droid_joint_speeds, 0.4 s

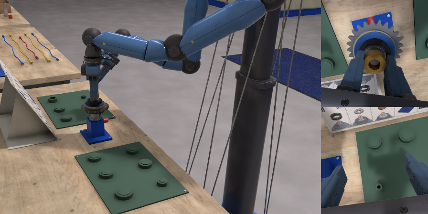R joints 32 -6 122 19 -80 154, 481 -382 180, 65 -3 -76, -5 -100 -1, 94. L joints -41 49 50 0 -99 17, 543 -193 186, 0 0 -100, 42 91 0, 33. Torso joints 801. Base. Camera 1062 1208 782, -46 -79 -40, -87 49 3

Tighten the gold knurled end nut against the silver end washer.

[0.00, 0.00, 0.00, 0.00, 0.00, 0.00, 0.00, 0.00, 0.00, 0.00, -0.01, 0.00, -2.25, 1.00, 0.000, 0.000, 0.000, 0.000]
